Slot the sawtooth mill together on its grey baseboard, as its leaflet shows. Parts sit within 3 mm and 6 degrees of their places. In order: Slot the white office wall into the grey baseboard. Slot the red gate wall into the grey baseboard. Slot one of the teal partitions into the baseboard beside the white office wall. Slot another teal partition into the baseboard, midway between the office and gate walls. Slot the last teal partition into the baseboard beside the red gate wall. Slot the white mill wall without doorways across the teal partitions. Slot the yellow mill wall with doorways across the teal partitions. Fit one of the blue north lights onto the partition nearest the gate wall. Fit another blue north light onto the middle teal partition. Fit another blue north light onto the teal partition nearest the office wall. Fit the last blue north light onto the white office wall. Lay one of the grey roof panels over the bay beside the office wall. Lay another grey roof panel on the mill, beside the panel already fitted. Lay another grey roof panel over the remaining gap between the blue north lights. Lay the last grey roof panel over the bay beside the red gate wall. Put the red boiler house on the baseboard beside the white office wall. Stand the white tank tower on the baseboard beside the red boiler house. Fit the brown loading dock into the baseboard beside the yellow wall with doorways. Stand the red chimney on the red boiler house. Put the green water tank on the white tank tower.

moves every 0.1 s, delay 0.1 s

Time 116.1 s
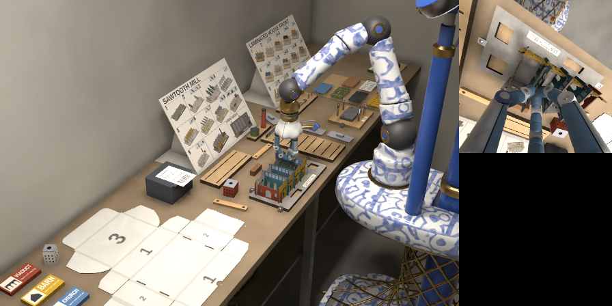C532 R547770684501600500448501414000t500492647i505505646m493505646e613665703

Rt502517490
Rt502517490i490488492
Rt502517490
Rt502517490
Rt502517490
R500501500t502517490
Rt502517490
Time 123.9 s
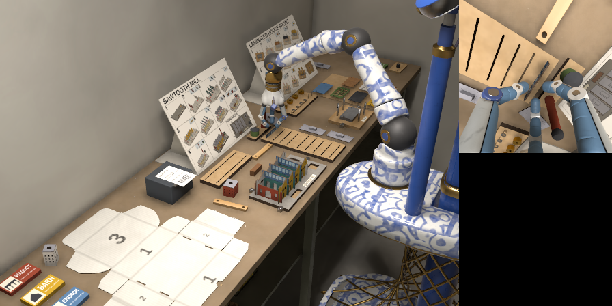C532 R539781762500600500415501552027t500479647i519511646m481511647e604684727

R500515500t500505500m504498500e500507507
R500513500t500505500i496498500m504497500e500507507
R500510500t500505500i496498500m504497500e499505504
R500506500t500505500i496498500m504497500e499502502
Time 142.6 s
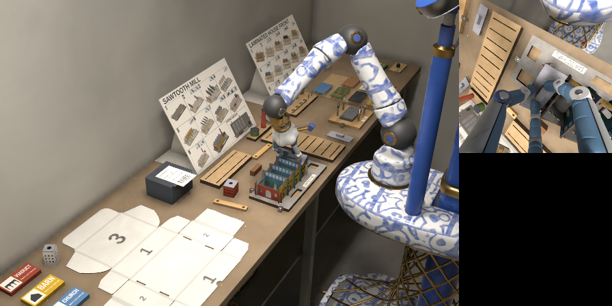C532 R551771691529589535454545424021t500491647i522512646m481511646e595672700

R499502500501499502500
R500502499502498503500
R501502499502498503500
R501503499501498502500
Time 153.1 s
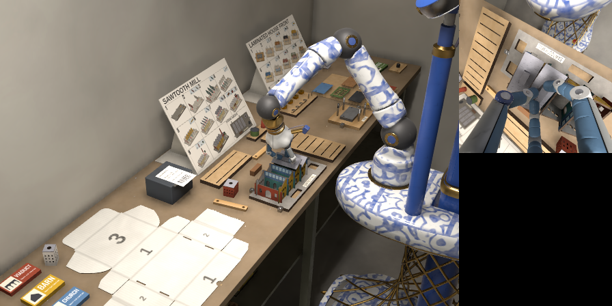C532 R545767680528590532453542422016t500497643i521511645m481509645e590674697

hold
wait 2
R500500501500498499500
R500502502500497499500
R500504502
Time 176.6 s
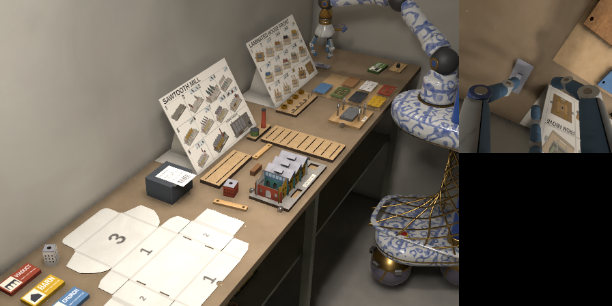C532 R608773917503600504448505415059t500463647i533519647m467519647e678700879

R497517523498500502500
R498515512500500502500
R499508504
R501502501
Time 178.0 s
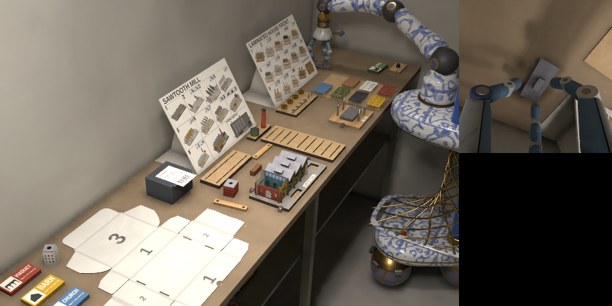C532 R608783929500600500449500414053t500466647i530517647m470517647e675712884

R500513500t500505500i496498500m505498500
R500511500t500505500i496498500m505498500
R500508500t500505500i496498500m504497500
R500505500t500505500i496498500m504497500
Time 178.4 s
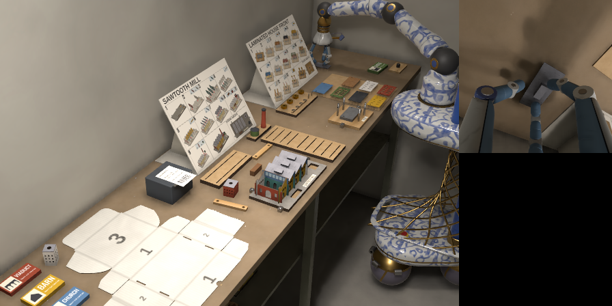C532 R608789930500600500450500413042t500472646i526515647m475515647e675714885

R500502500t500505500i496498500m504497500
Rt500505500i496498500m504497500
Rt500505500i496498500m505497500
Rt500505500i500501500m501500500
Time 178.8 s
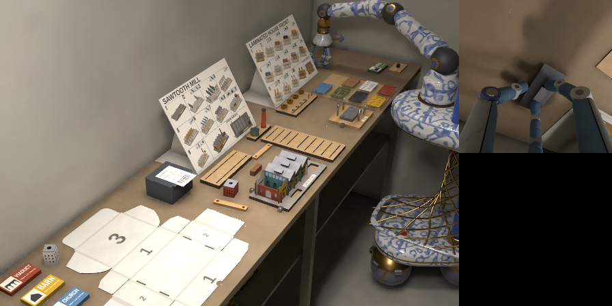C532 R608790929500600500450500413033t500478646i523513647m479512647e675715885

Rt500505500i500501500m500501500
Rt500505500
Rt500505500
Rt500505500
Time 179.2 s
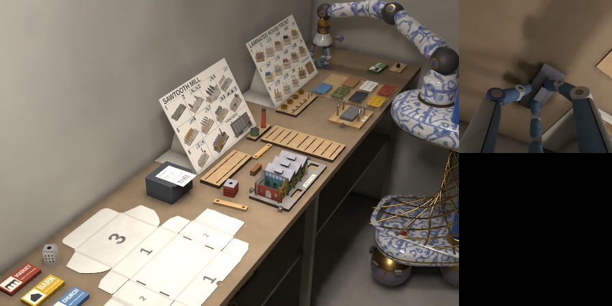C532 R608790930500600500450500413028t500485646i523513647m479512647e675715885

Rt500505500
Rt500505500
Rt500505500
Rt500505500
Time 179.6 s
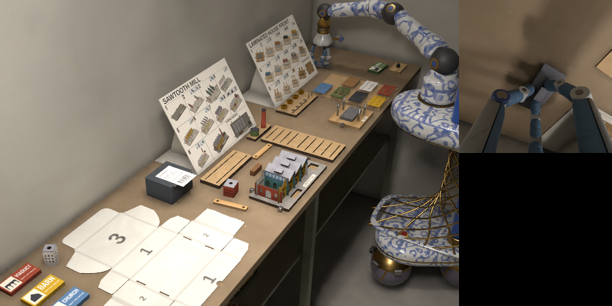C532 R608790930500600500450500413025t500490647i523513647m479512647e675715885

Rt500502500i499499500m502499500
Rt500502498i495497498m506497498
Rt500505496i489494496m511494495
Rt500508495i485492494m515492493
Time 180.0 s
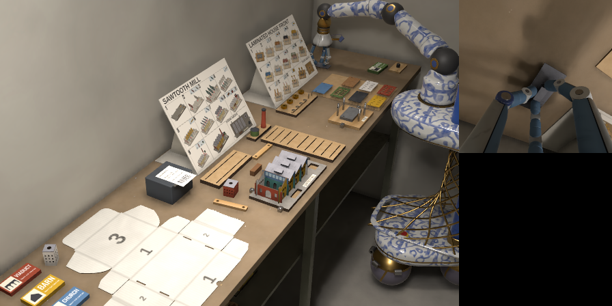C532 R608790929500600500450500413021t500494646i522512646m480511647e675715885

Rt500507496i486493494
hold
hold
R500491500
R500481498501500499500
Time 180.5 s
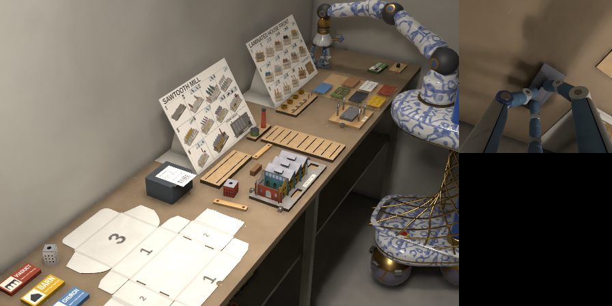C532 R608790930500600500450500413017t500496644i521511646m480510646e675715885

R500468492502500498500m514495494
R501460484503500497500
R502459472503500497500
R502465462503501497500e512465486
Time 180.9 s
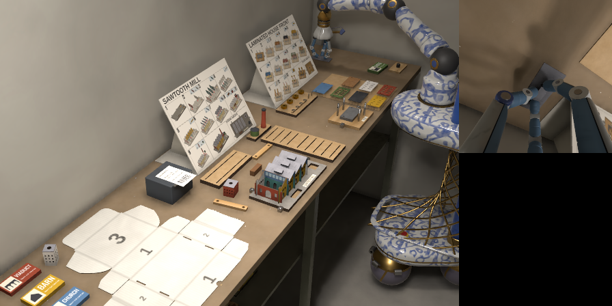C532 R608776925503600504450504414017t500496644i521511646m480510646e677703880

R503473454503501497500e512466484
R503480449503501496500e510468481
R503486446503500496500
R502491445503500497500
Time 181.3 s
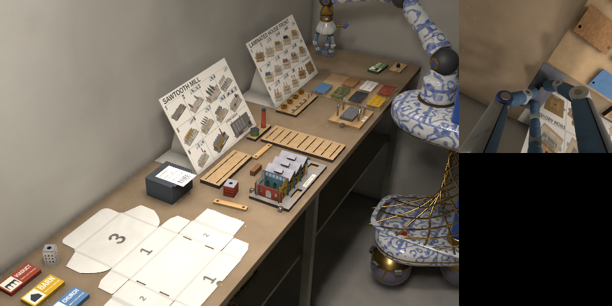C532 R609766908507599508449511414017t500496644i521510646m480510646e681691874

R502493445503500497500
R502493445502501496500
R502494448502501496500
R502495454502500497500
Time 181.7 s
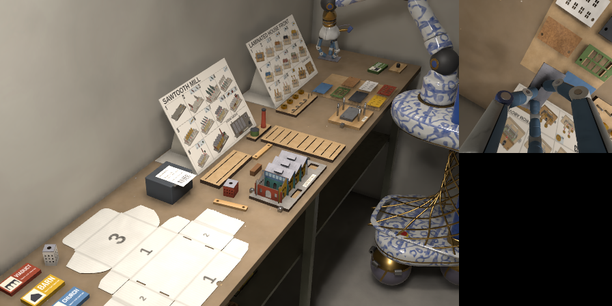C532 R610762885511598514450517415017t500496644i521510646m481510646e681681864

R502498465501500498500i486495494e498493489
R502500476501500498500
R501501488
hold
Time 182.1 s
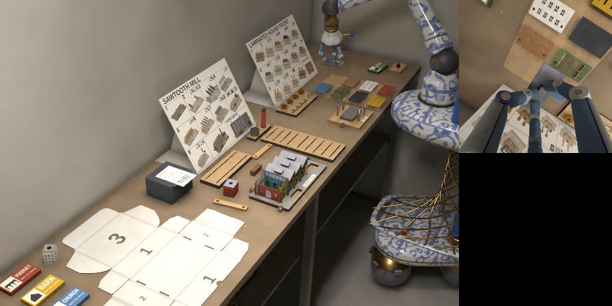C532 R611761869515598517450522416017t500496644i521511646m480510646e680677858

hold
hold
hold
hold
B500502500
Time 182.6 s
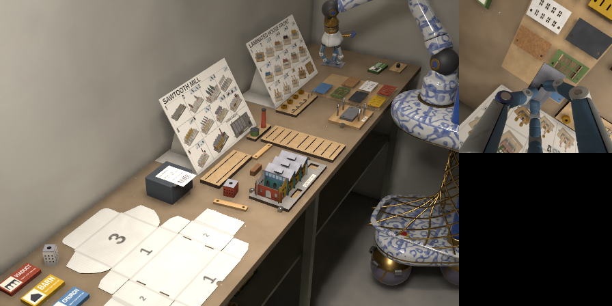C532 R611761868515597517450522416017t500496644i521511646m480510646e680677858

B500506500
B500510500
B499514500
B499519500
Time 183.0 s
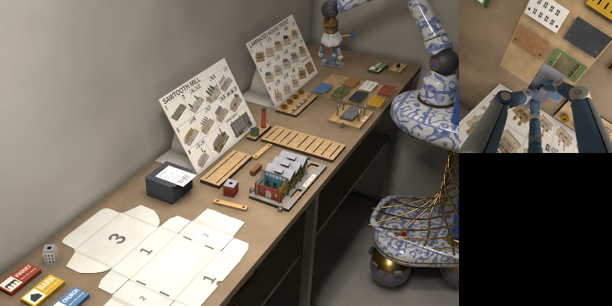C532 R610761866515597517450522416017t500496644i521511646m480510646e678677855

B499523500
Rt500505497i485496494m515496494 B499527500
B499530500
B499534500
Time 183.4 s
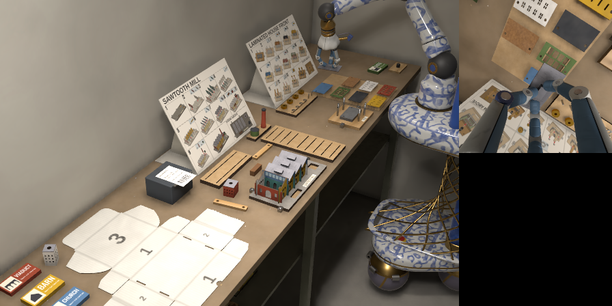C532 R606761858515597517450522416017t500496644i521511646m480510646e674677848

B499537500
B499541500
B498543500
B498546499
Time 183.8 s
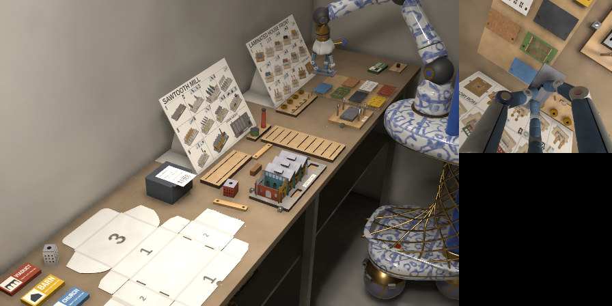C532 R598761844515597517450522416017t500496644i521511646m481510646e667677834

B498548499
B498551500
B498553500
B498554500
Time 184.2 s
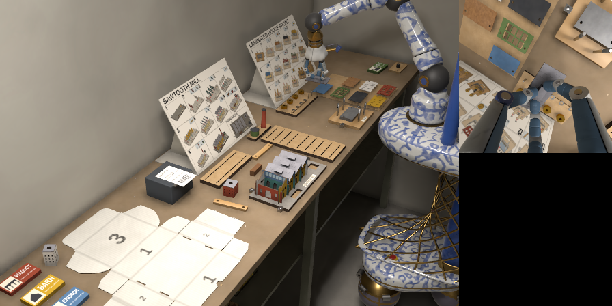C532 R587761824515597517450522416017t500496644i521511646m481510646e654677811

B498555500
B498557500
B498557500
B498558500
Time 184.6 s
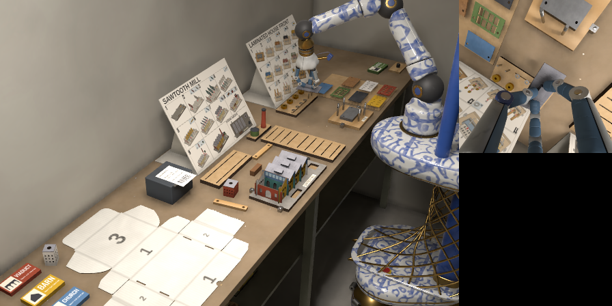C532 R577761805515597517450522416017t500496644i521511646m481510646e646677795

B498558500
B498558499
Rt500504498 B498557499
B498557500
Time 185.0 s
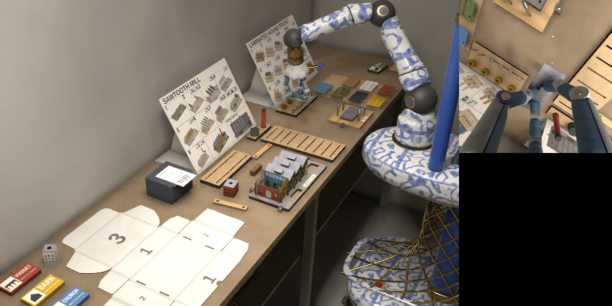C532 R565761784515597517450522416017t500496644i521511646m481510646e634677773

B498556500
B498554500
B498552500
B498550500
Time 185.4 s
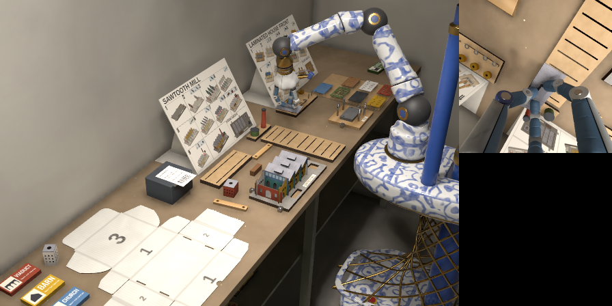C532 R553761763515597517450522416017t500496644i521511646m481510646e622677752

B499548500
B499546500
B499542500
B498539500
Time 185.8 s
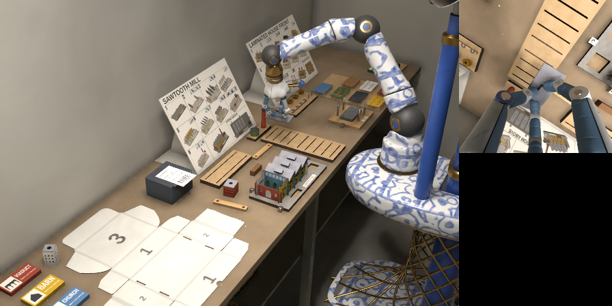C532 R543761745515597517450522416017t500496644i521511646m481510646e612677734

B498536500
Rm516497494 B499533500
B499529499
B499525500
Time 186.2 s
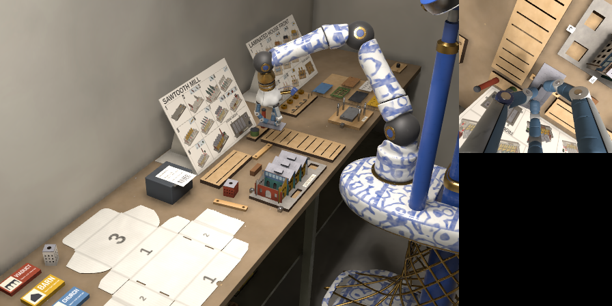C532 R535761731515597517450522416017t500496644i521511646m481510646e604677720

B499521500
B500517500
B500513500
B500509500
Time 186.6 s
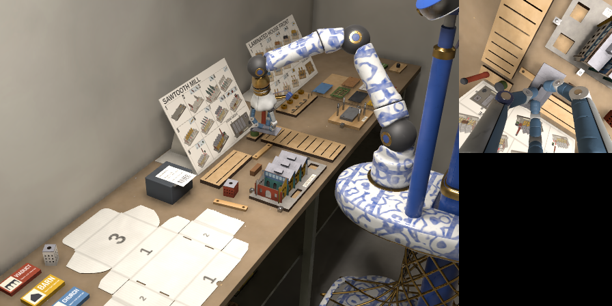C532 R531761723515597517450522416017t500496644i521511646m481511646e600677712

hold
hold
hold
Rm515496493
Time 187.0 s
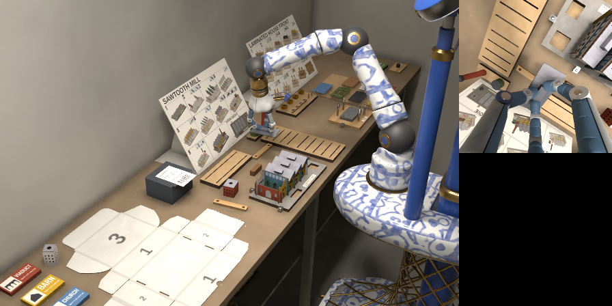C532 R530761721515597517450522416017t500496644i521511646m481511646e598677710

hold
hold
R500500487501500499500
R501500472502500498500
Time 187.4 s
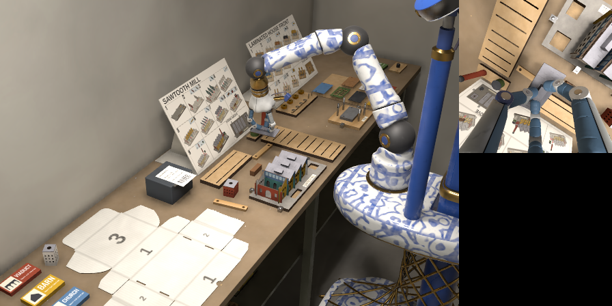C532 R530761721515597517450522416017t500496644i521511646m481511646e598676709

R501500458503501497500
R501500450504501497500i484496493
R501501445504500497500
R501501444504500497500
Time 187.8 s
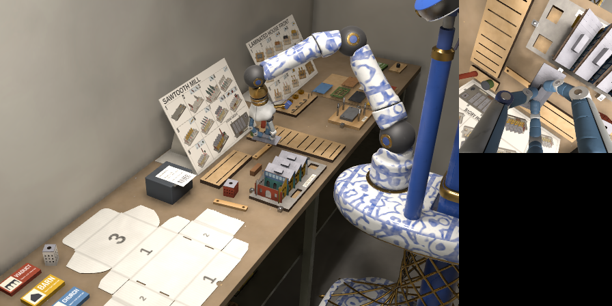C532 R530761705519596521450528418017t500496644i521511646m481511646e595674703

R501500444504501496500t500503498e480503481
R501500445504501496500e478506481
R501502445503501496500
R502504446503501497500
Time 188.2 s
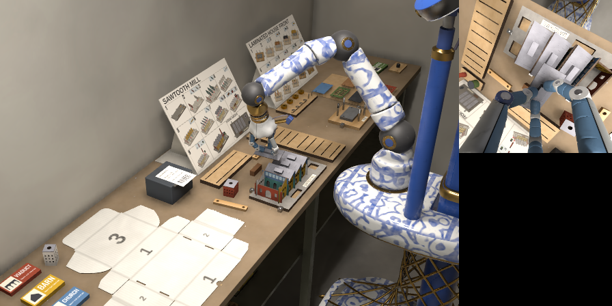C532 R531762681524593527451536420018t500496644i521511646m481511646e586675694

R502506453503500497500m515496494
R502508463503500497500
R502511481
R502512495
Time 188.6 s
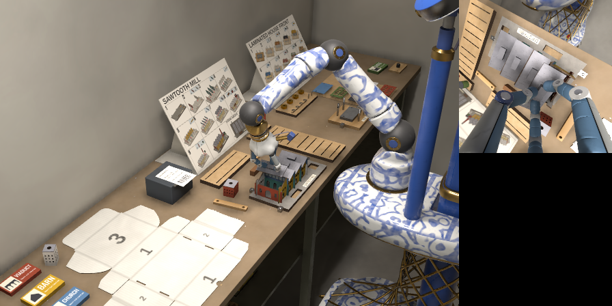C532 R532764661528590532453542422018t500496644i521511646m481510646e577679684

R502507501
hold
hold
hold
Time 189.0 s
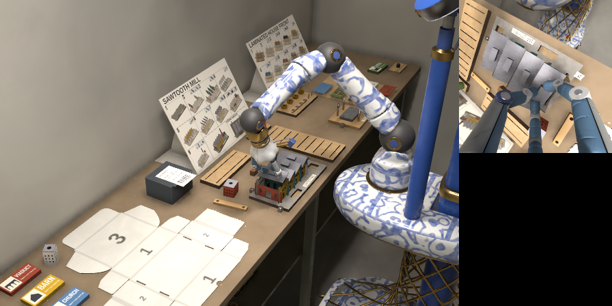C532 R532767659528590532453542423018t500496644i521511646m481510646e576680684

hold
hold
R500504500501500500500
R501508500502501499500
R501509500
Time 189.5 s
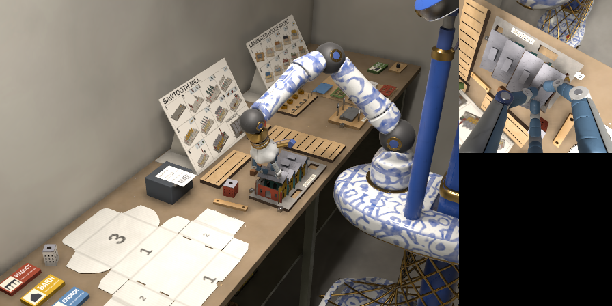C532 R532768659529590533453543423018t500496644i521511646m481510646e576680684

R500507500501500500500
R499504501
R498502501
R499501500501499502500
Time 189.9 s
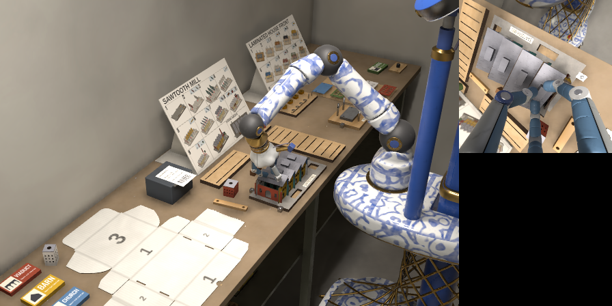C532 R532771660529589534453544424018t500496644i521511646m481510646e574682683

R500502499502498503500
R501503499502498503500m515495494
R501503499501499502500
R501501500501499502500
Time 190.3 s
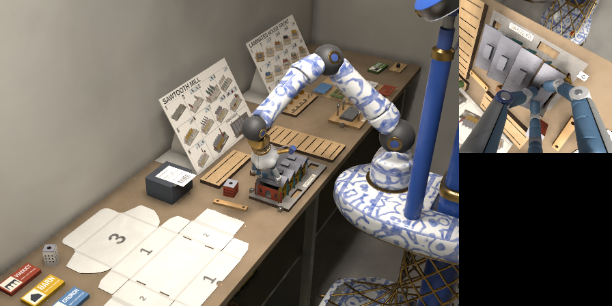C532 R532772659525590537453544424018t500496644i521511646m480510646e574681682

R500501500
R500501500500500500500
Rm516496494
hold
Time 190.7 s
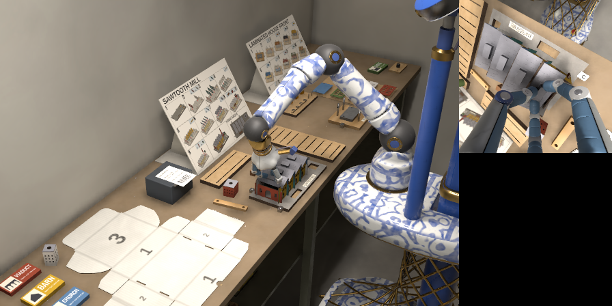C532 R532772659524590537453544424017t500495644i521511645m480510646e575681682

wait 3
Rt500502499i492498497m508498497
R500499501t500501500i499500500m501500500
Rt500499500i501500500m499500500
R501499501t500498500i501501500m499501500
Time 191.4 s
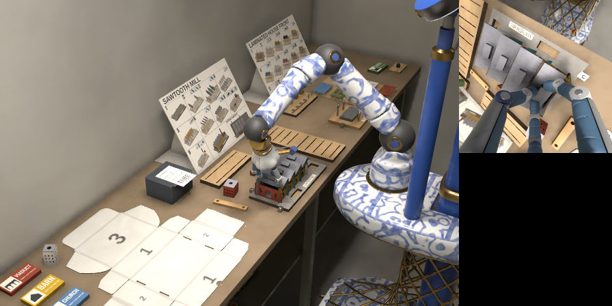C532 R532772659524590537453544424019t500495645i522511646m480510646e575680682

R501498502t500497500i501501500m498501500
R501497502t500497500i502501500m498501500
Rt500486501i508505500m493505500
Rt500480501i510507500m492506500
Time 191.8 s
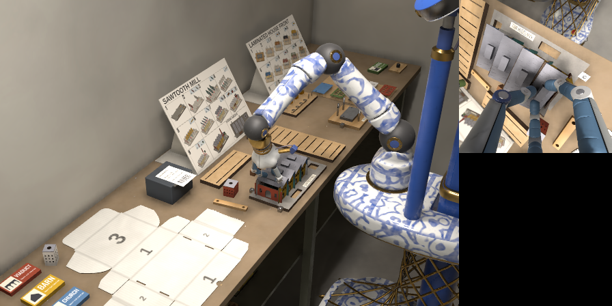C532 R532772660524590537453544424024t500492645i524513646m478511646e575680682

Rt500482501i507505500m494505500
Rt500489501i502502500m498502500
R501498500t500493501i501501500m499501500
R500490500t500490500i506504500m495503500e503498503
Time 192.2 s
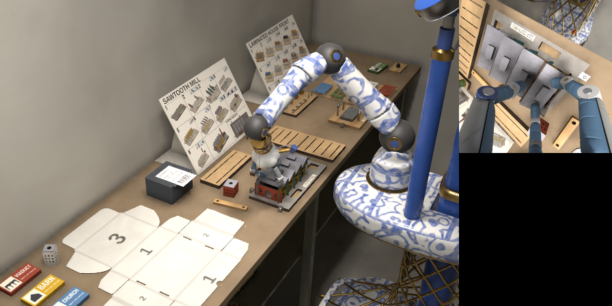C532 R533771660524590537453544424049t500473646i532518646m471516646e575680682

R499483501t500485500i511506500m490506500
R492483502497499501500t500487500i510506500
R482488503493498503500i505503500
R469497506489496505500i500501500
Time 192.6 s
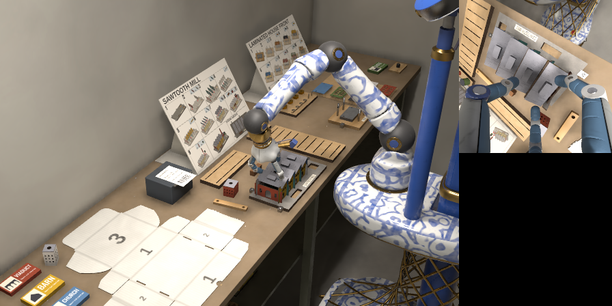C532 R531766660523590536453543423070t500459646i540523646m464521646e577678683

R459506508486495507500i497499500
R454512509485494508500
R453515509485494509500
R458516508487494509500i499499500e488522520
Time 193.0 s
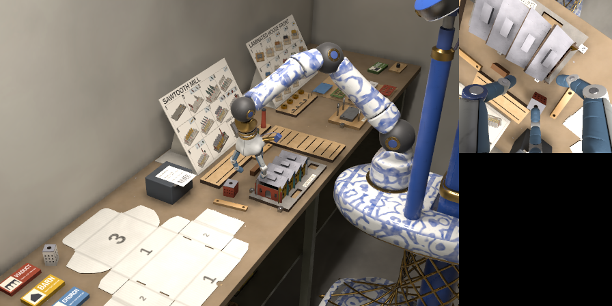C532 R515767663514597519456523413074t500456646i540523646m461522646e575683689

R465517507489495508500
R476516505491496506500
R487513502494498505500
R494508500497499503500
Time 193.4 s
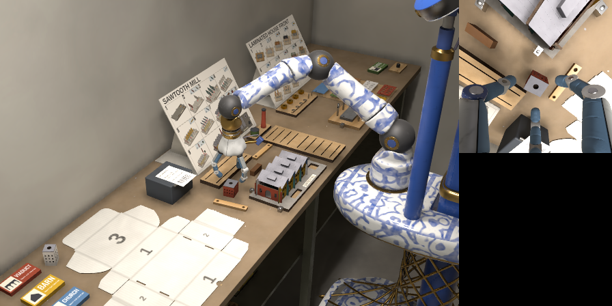C532 R499775665502600502461503408073t500456647i539523646m461522646e570692697

hold
hold
hold
hold
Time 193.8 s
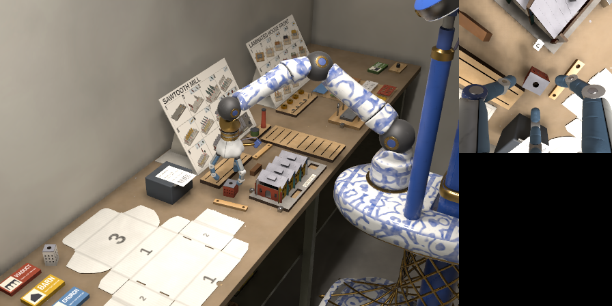C532 R498777665501600501461501408073t500456647i539523646m461522646e570693697

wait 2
R500504500499500500500t500505500i496498500m504498500
R500508501
R500512501t500505500i496497500m504498500
R500514500t500505500i496497500m504498500
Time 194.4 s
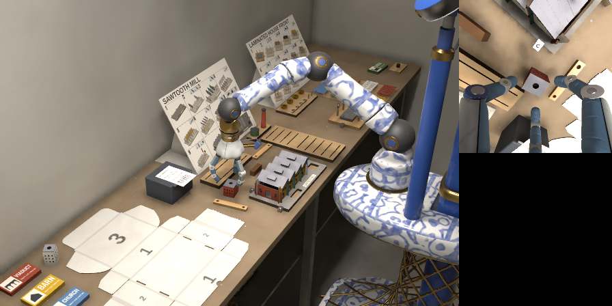C532 R498778665501600500461500408068t500459647i537521646m464521646e569694698

R500513500t500505500i496497500m504498500
R500510500t500505500i496498500m504498500
R501506500t500505500i496498500m504498500
R501505500t500505500i496498500m504498500
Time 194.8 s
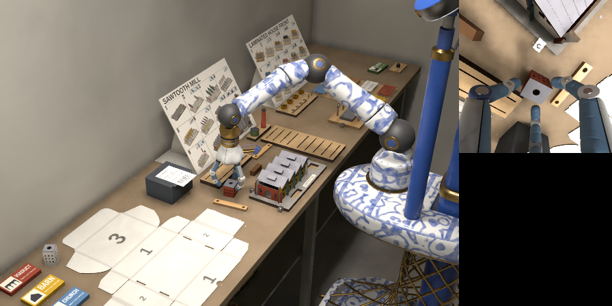C532 R498784665501600500461500408057t500465647i532518646m468519646e568696698

Rt500505500i496498500m504498500
Rt500505500i496498500m504498500
Rt500505500i496498500m504498500
Rt500505500i496498500m504498500
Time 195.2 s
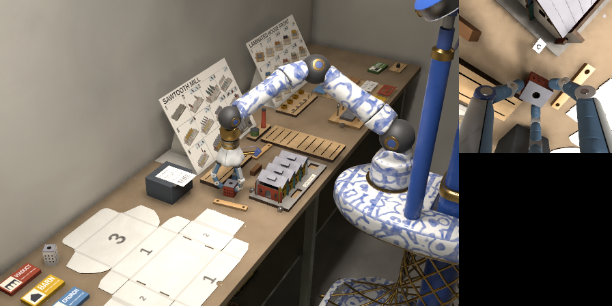C532 R498785665501600500461500408047t500471647i528516646m472517646e568696698

Rt500505500i496498500m504498500
Rt500501500i499500500m500499500
Rt500505498i493496498m507496498
Rt500509496i487492495m513492495
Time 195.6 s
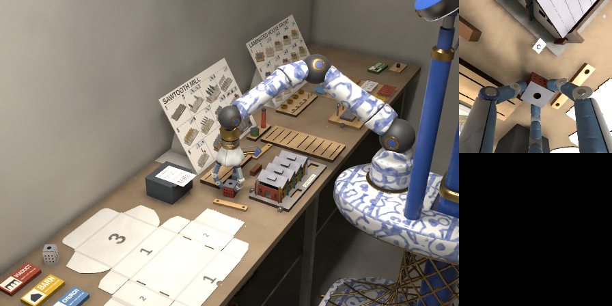C532 R498785665500600500461500408041t500474647i526515647m474515647e568696698

Rt500513494i483490492m517490492
Rm516491493
Rt500511496i484492493m516492493
Rt500509496
